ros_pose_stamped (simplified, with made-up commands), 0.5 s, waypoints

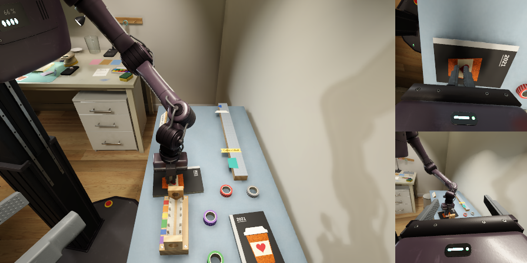R 363 -320 414, 27 96 -7, 92 -24 32, 110. L 399 30 26, -4 -2 -100, 96 29 -4, 11. Base. Camera 547 -402 628, -10 77 -63, 99 16 3
right_pose: {position: {x: 0.3628, y: -0.3196, z: 0.4136}, orientation: {x: -0.505, y: -0.528, z: -0.603, w: 0.320}}
right_gripper: {position: 0.1100}
left_pose: {position: {x: 0.3987, y: 0.0299, z: 0.0260}, orientation: {x: -0.597, y: -0.802, z: 0.018, w: 0.009}}
left_gripper: {position: 0.0109}
base: {forward: 0.0000, left: 0.0000, turn_left: 0.000}

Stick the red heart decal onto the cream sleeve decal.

right_pose: {position: {x: 0.3631, y: -0.3196, z: 0.4137}, orientation: {x: -0.505, y: -0.528, z: -0.603, w: 0.320}}
left_pose: {position: {x: 0.3947, y: 0.0289, z: 0.0249}, orientation: {x: -0.597, y: -0.801, z: 0.029, w: 0.019}}
left_gripper: {position: 0.0178}
